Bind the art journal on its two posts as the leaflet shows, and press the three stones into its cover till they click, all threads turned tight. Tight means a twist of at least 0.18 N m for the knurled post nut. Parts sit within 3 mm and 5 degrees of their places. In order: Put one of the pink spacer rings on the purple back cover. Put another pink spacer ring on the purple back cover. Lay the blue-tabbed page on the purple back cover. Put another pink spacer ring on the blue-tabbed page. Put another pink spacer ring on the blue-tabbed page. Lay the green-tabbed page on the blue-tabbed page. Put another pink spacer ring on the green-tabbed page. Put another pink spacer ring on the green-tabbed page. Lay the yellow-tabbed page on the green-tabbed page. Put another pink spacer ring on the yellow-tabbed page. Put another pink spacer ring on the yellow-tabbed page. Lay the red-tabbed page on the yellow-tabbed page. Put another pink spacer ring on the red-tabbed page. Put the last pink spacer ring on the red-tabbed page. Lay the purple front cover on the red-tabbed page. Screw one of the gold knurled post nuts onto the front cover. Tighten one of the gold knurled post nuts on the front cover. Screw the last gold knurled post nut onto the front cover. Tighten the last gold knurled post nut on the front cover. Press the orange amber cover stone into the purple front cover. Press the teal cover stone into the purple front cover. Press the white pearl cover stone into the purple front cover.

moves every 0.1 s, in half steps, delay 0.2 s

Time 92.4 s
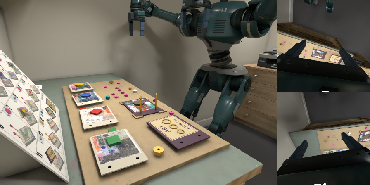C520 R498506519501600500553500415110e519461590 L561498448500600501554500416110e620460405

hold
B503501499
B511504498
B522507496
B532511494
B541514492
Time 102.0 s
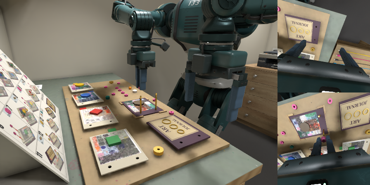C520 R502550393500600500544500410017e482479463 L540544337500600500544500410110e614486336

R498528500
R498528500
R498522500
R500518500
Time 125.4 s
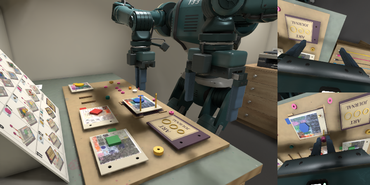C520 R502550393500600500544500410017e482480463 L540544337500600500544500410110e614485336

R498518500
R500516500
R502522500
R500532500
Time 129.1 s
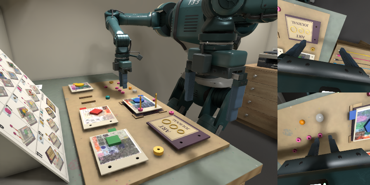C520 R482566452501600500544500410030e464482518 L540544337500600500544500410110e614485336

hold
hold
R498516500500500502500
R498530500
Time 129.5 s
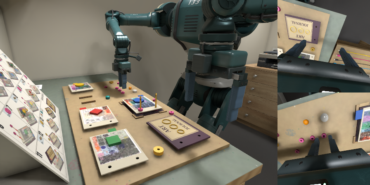C520 R481567454501600500544500410030e464482520 L540544337500600500544500410110e614485336

R500536500e498512488
R500530498
R500518498
R500506500
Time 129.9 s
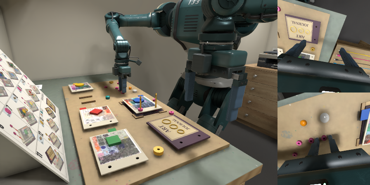C520 R481573454500600500544500410030e464485519 L540544337500600500544500410110e614485336

hold
R500500500500500500483
hold
hold
hold
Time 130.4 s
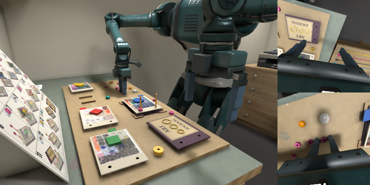C520 R481575454500600500544500410028e464486518 L540544337500600500544500410110e614485336

R500496500
R500480500
R503462496500500500494
R515456476
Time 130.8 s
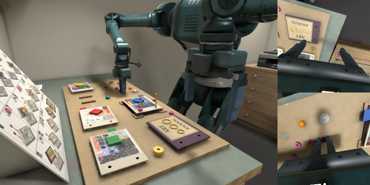C520 R481574454500600500544500410017e464485518 L540544337500600500544500410110e614485336

R533460452
R546466432
R551472422
R552474420
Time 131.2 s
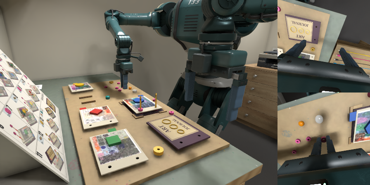C520 R485566449500600500544500410017e463482514 L540544337500600500544500410110e614485336

R554474419
R554474419e520490416
R553474421e526492417
R553474421498500500500e531492420
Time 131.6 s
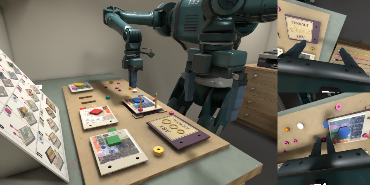C520 R496560432500600501544501410017e466481495 L540544337500600500544500410110e614485336

R553474421
R552474420
R549476426
R541482441
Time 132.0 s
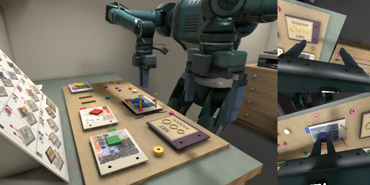C520 R507554414500600500544500410017e473479477 L540544337500600500544500410110e614485336

R528488459
R513492478
hold
R500500500
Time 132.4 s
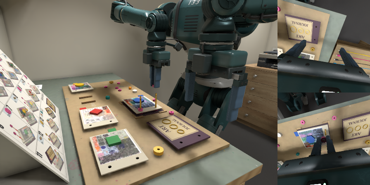C520 R516550401500600500544500410017e481479465 L540544337500600500544500410110e614485336

hold
hold
R500514500
R500526502
R502526502
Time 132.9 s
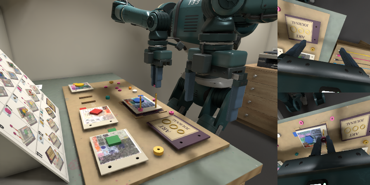C520 R516550400500600500544500410017e481479464 L540544337500600500544500410110e614485336

R502520500
R500518500
R500516500
R500522500
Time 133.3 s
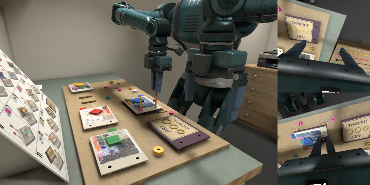C520 R517555400500600500544500410017e481481463 L540544337500600500544500410110e614485336

R500530500
R498544500
R500552500
R500550500
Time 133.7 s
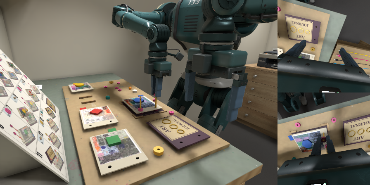C520 R517560400500600500544500410017e482484463 L540544337500600500544500410110e614485336

R500540500
R500522500
R500506500
hold
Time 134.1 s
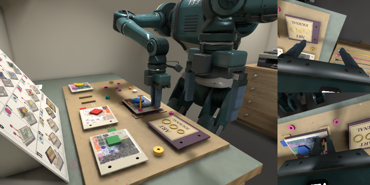C520 R517570401500600500544500410017e483490462 L540544337500600500544500410110e614485336

hold
hold
hold
R500504500
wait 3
R500504500500500500513
hold
hold
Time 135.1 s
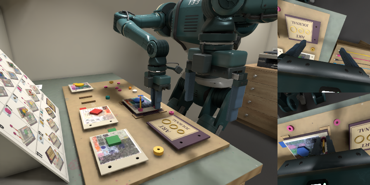C520 R517571401500600500544500410017e483490462 L540544337500600500544500410110e614485336

hold
R500494500
R500474500
R500448500 L486504502500500500460
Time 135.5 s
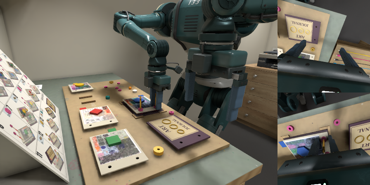C520 R517571401500600500544500410030e483490462 L540544337500600500544500410110e614485336

R500426500 L463512507500500500460
R495414505 L438522512500502500460
R490406517 L415530516500502500467
R479416535 L400536518
